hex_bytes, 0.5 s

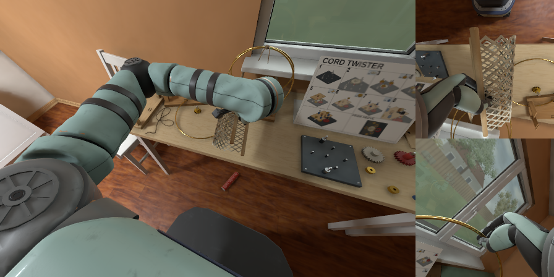R 551 -13 237, 46 78 42, 59 -62 51, 0, tips 11 38 103, 18 42 104, 3 40 104. L 72 348 358, -30 35 89, -50 -85 17, 0, tips 13 -37 103, 17 -47 105, 3 -47 104. Base. Head 24 49. Camera 1354, -4 82 56, 100 5 0

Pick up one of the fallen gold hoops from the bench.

801800800800800800FFF80080080080080080080080080080870F8B6A0B8085C9FFF7F680080E8008008007FE7F1800800800800800800
